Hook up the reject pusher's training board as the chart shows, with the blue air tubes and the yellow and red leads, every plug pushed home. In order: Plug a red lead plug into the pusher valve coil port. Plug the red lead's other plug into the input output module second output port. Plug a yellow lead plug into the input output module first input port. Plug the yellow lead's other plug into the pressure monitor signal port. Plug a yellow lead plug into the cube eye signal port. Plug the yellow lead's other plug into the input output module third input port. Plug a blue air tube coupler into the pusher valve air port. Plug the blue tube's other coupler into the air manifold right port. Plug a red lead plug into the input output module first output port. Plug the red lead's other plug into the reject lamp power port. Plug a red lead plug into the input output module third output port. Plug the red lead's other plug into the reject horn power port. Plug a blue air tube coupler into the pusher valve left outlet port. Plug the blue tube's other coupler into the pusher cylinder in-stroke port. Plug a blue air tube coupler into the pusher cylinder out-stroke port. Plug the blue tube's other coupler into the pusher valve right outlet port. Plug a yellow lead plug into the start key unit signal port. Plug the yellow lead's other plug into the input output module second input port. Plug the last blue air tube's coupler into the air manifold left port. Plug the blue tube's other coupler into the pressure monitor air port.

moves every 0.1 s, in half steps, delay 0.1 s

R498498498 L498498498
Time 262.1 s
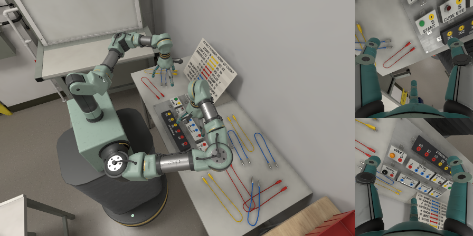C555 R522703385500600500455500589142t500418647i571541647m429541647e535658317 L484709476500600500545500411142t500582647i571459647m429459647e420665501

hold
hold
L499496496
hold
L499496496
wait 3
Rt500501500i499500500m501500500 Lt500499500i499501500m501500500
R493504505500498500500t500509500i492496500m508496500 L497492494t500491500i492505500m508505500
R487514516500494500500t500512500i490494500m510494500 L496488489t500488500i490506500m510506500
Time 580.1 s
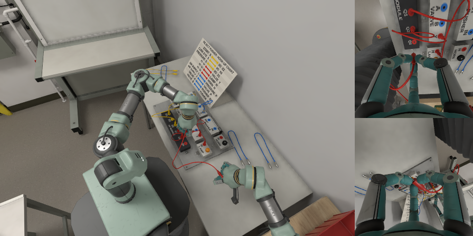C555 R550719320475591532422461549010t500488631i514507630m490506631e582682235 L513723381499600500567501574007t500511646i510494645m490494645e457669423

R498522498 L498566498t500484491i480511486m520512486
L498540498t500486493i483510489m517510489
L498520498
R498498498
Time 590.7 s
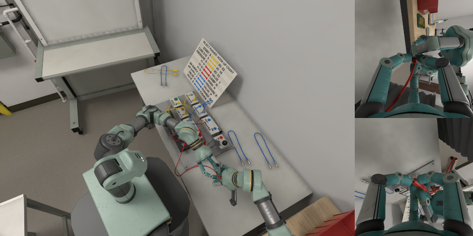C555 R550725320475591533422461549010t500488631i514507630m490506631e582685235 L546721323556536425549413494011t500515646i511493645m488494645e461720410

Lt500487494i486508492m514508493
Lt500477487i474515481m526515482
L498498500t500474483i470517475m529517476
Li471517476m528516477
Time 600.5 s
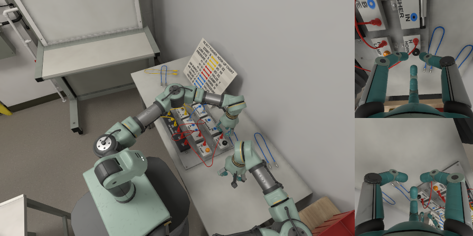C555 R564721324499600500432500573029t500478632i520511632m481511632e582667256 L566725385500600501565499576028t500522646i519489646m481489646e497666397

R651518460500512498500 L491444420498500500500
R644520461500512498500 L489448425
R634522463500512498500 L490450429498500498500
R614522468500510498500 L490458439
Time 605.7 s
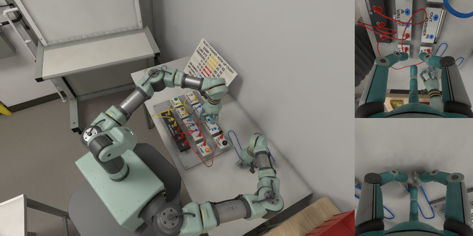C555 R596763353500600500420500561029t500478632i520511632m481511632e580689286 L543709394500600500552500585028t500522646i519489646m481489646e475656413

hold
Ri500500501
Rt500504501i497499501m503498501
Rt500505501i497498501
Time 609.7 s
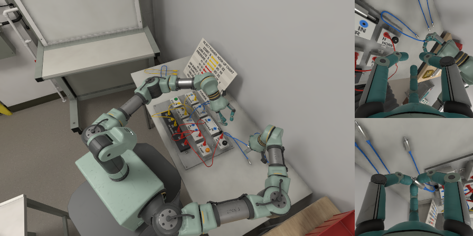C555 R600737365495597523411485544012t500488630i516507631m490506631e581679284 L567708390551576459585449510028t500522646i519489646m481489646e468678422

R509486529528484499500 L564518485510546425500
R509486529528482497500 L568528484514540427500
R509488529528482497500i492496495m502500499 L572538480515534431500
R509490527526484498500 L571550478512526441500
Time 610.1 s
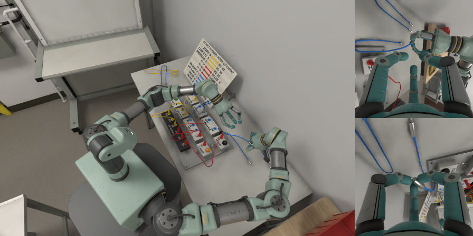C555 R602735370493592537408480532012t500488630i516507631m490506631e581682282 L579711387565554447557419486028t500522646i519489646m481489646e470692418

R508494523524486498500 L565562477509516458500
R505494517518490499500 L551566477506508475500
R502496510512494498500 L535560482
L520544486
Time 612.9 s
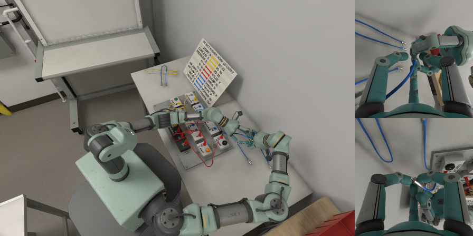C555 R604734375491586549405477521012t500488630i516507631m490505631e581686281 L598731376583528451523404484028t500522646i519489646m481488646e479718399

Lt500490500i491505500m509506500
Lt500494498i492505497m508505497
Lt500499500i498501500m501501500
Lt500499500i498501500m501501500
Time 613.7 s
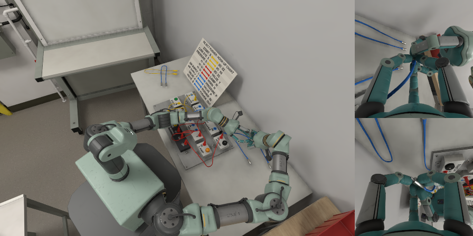C555 R604734375490586549405477521012t500488630i516508631m490505631e581686281 L599730376583528451523404484008t500513645i510494645m490494644e479717399

Li471517475m528517477
hold
Rt500501500i492495494m501501500
hold
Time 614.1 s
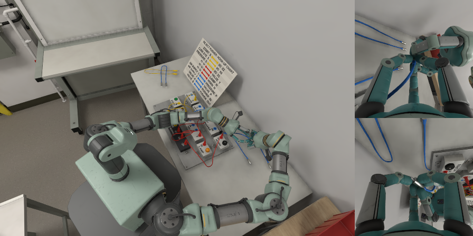C555 R604734375490586549405477521012t500488630i516508631m490505631e581686281 L599730376583528451523404484007t500512645i510494645m490494644e479717399

hold
Ri496498497m501500500
Rt500500499i500500501m501500500
Rt500498500i501501500m499501500
Rt500497500i502501500m497502500
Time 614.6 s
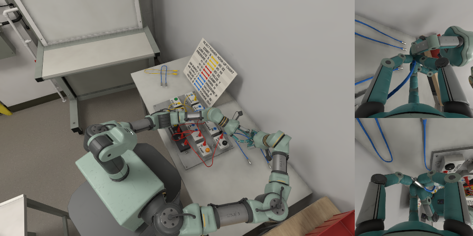C555 R604734375491586549405477521012t500488631i516509631m490505631e581686281 L599731376583528451523404484007t500512645i510494645m490494644e479717399

Rt500496500i503501499m496502500
Rt500493501i505502500m493504500
Rt500494501i504503501m494504501
Rt500495501i501501501
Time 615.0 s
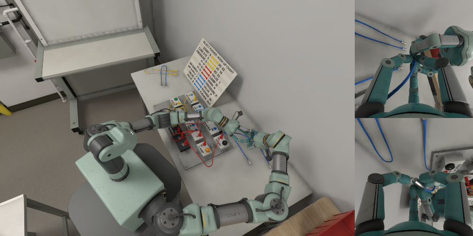C555 R604734375491586549405477521021t500483631i520510631m486508631e581686281 L599730376583528451523404484007t500512645i510494645m490494644e479717399

Rt500497501i498500501
Rm499501501
R501498496m499501501 L492494501
R509500492 L483492507
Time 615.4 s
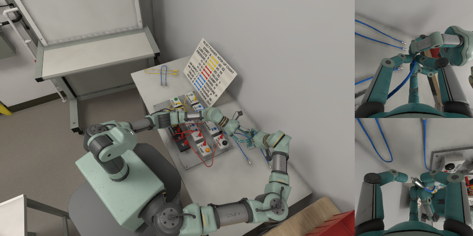C555 R604734375490586549405477521029t500477632i520511632m481511632e581686281 L599730376583528451523404484007t500512645i510494645m490494644e479717399

R520504486 L472482513
R525506481 L463466519
R525506480500498500500 L456440518
R521502478500498498500 L452412514498500502500e472472549
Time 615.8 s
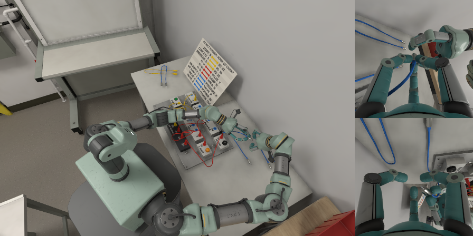C555 R608735373490586549405477521029t500477632i520511632m481511633e581687280 L595728378583528451523404484007t500512645i510494645m490494644e476718402

R512496478499492494500 L446394505492496514500e471452556
R502490475496482489500 L438388494483490529500e474432559
R492484475495472483500 L433400485474480547500e479414558
R483482474492462477500 L429420478466472561500e488412547
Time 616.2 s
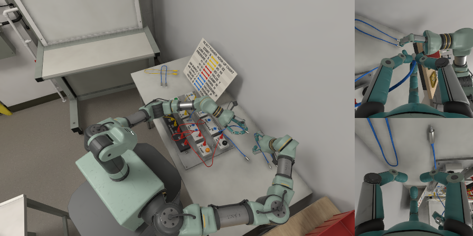C555 R610735369490587548403481515029t500477632i520511632m481511633e581686279 L586712379581533452532406490007t500512645i510494645m490494644e470711412

R478480475492456475500 L432444471463466567500
R474480478492454475500 L436462468461460570500
R472480478490452475500 L439476466461454571500
R472480480490450475500 L441484465463448571500
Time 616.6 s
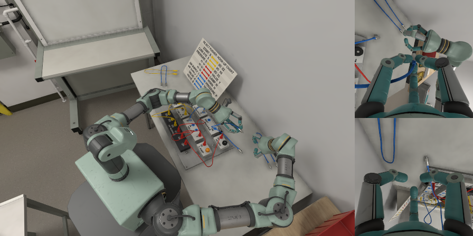C555 R607732365492590542400495492029t500477632i520511632m481511633e582682276 L575703374574553459564425518007t500512645i510494645m491494644e468697419

R470478481490448475500 L443490463467444569500
R469478483490448477500 L443496463471440566500
R467478483490448477500 L445502461472438564500
R467480483488446480500 L445506461476434563500
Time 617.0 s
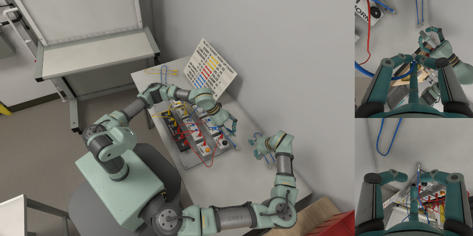C555 R603729362493594534407507463029t500477632i519511632m481511633e582678275 L566703369561573469575460552007t500512645i510494645m491494644e471686419

R465478484488446480500 L446510458480430560500
R465478484487444482500 L446512458483428558500
R465478484489444482500 L444516459487426555500
R465478486487444484500 L444518459490426550500
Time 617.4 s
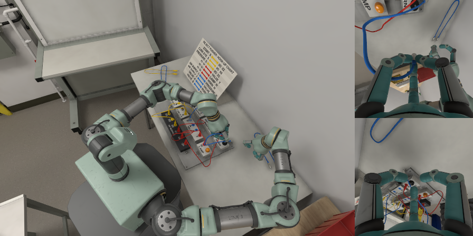C555 R597727359495596526425513436029t500477632i519511632m481511633e582673275 L557705363543588480556491582007t500512645i510494645m491494644e477677415

R463480486487444484500 L444522457496426547500
R465478488487446486500 L446522456499428543500
R465480488488448488500 L447522460502430538500
R467480487488450490500 L447524462506434534500
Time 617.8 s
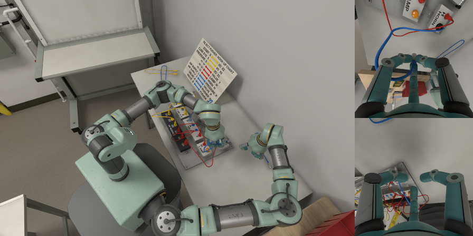C555 R592724356497598518450514414029t500477632i519511632m481511633e581668276 L548710356524597492518503598007t500512645i510494645m491494644e483671408

R467480487488452490500 L447524462507438529500
R469482487488454492500 L449524464509442527500
R472482489491456493500 L449524464510448523500
R472484491491458493500 L450524466509454519500
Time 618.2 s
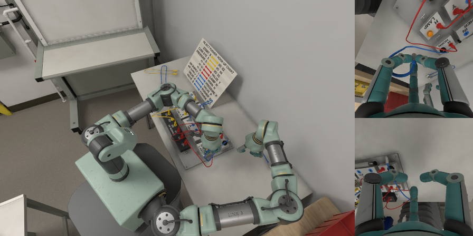C555 R588721354498599511476510403029t500477632i519511632m481511633e581663277 L539714350509600502482499598007t500512645i510494645m491494644e488669402

R472484493491460495500 L450522468509460517500
R474486492489462496500 L450522470508466513500
R476486492491466495500 L448520470508472511500
R479488494491468497500 L447520473506480509500
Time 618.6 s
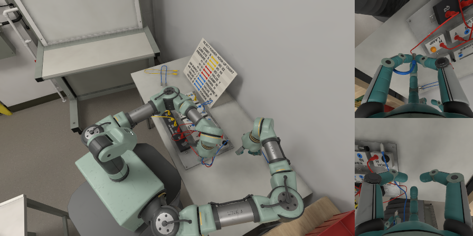C555 R584719352499600505500505400029t500477632i519511632m481511633e580660279 L531718345498600508460492591007t500512645i510494645m491494644e492671397

R481488493493474497500 L447516475503486506500
R483490495494478499500 L450514478e502530500
R487492496496484499500 L455510483
R489494498496488499500 L461506486500500500500
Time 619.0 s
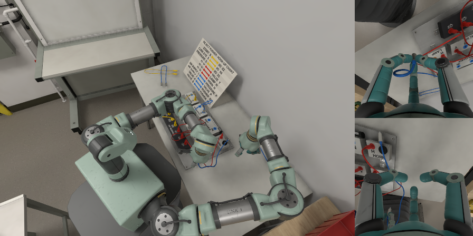C555 R581718351500600501515501401029t500477632i519511632m481511633e579657280 L523721341495599510453488588007t500512645i510494645m491494644e493674396

L468504491
L474500492
R496496499500498500500 L481498495
hold
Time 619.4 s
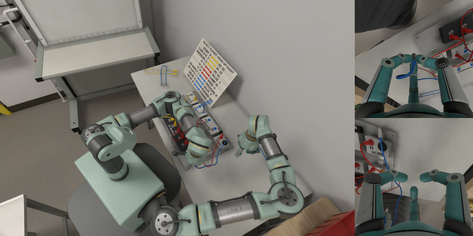C555 R580717351500600500519500402029t500477632i519511632m481511633e579656281 L518722340495599510453488588007t500512645i510494645m491494644e493677396

hold
hold
hold
hold
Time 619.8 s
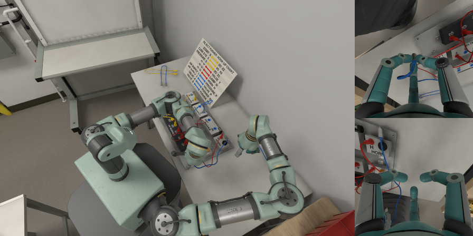C555 R580717351500600500519500402029t500477632i519511632m481511633e579656280 L517722339494599510453488588007t500512645i510494645m491494644e492677396

hold
L500498500
hold
hold
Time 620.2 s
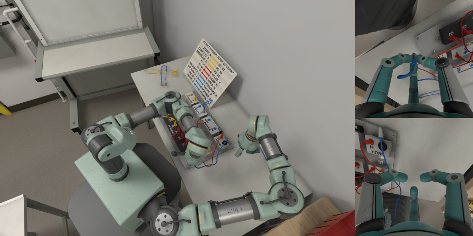C555 R580717351500600500519500402029t500477632i519511632m481511633e579656280 L517722339494599510453488588007t500512645i510494645m491494644e492677396

hold
L496498501
hold
hold
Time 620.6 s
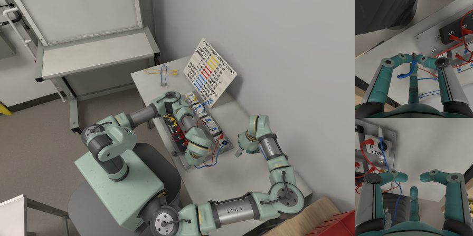C555 R580717351500600500519500402029t500477632i519511632m481511633e579656280 L517723339494599510454488588007t500512645i510494645m491494644e493677396

hold
hold
hold
hold
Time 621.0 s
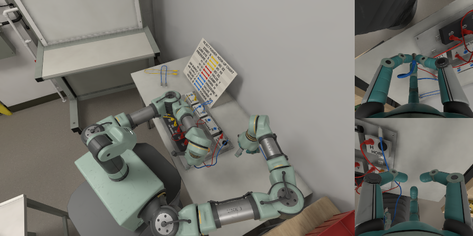C555 R580717351500600500519500402029t500477632i519511632m481511633e579656280 L517723339494599510454488588007t500512645i510494645m491494644e492677396

hold
hold
hold
hold
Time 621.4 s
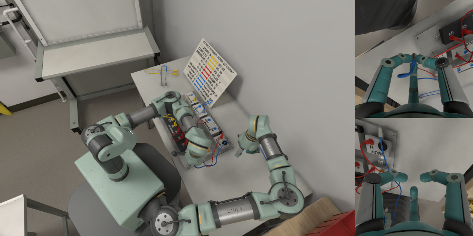C555 R580717351500600500519500402029t500477632i519511632m481511633e579656280 L517723339494599510454488588007t500512645i510494645m491494644e492677396

hold
hold
hold
L507496507
